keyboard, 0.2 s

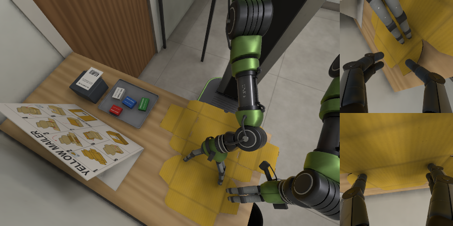R 99 651 51, -25 84 -48, 85 -4 -52, 126, tips 0 -75 145, 12 74 147, -12 74 147. L 195 595 -31, -70 71 -7, 71 70 7, 46, tips 0 28 145, 12 -34 146, -12 -34 146. Base. Camera 670, -4 91 41, 100 5 0

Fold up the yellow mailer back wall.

R> a1 r7 q2 x16 L> d20 f8 s3 j3 z4 thumb 0 5 1
